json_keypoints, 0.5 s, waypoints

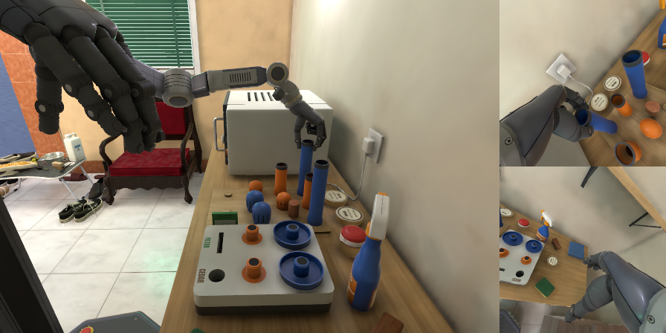R 290 -270 413, 0 0 -100, 90 -44 0, 96, tips 15 -12 123, 21 106 124, 4 106 125, -13 107 122, -28 104 102. L 722 202 187, 0 0 -100, -89 47 0, 31, tips 15 -21 126, 24 -67 127, 6 -67 127, -10 -40 66, -21 -39 60. Base. Camera 384 -543 488, 18 89 -43, 98 -20 0
{"right": {"points": [289.7, -270.2, 532.8, 237.4, -244.3, 413.0, 341.7, -295.1, 412.7], "thumb": [14.9, -12.1, 123.0], "index": [21.1, 105.7, 124.2], "middle": [3.9, 106.3, 125.3], "ring": [-12.5, 106.7, 121.6], "little": [-28.2, 104.4, 102.2]}, "left": {"points": [721.8, 202.2, 307.2, 699.7, 214.3, 187.1, 745.0, 190.5, 187.3], "thumb": [15.3, -20.7, 125.9], "index": [24.3, -66.5, 126.6], "middle": [6.1, -67.4, 127.1], "ring": [-9.9, -40.0, 66.0], "little": [-21.4, -39.3, 59.9]}, "base": [0.0, 0.0, 0.000]}

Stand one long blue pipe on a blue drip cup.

{"right": {"points": [290.2, -270.1, 532.6, 237.9, -244.2, 412.7, 342.2, -295.0, 412.5], "thumb": [14.9, -12.0, 123.1], "ring": [-12.6, 106.7, 121.6]}, "left": {"points": [721.3, 201.7, 344.9, 705.8, 210.3, 224.9, 737.0, 193.9, 224.9], "thumb": [17.5, -49.6, 116.3], "index": [21.9, -53.8, 121.7], "middle": [6.1, -54.6, 120.6], "ring": [-9.9, -40.0, 61.0], "little": [-20.5, -39.8, 56.0]}}
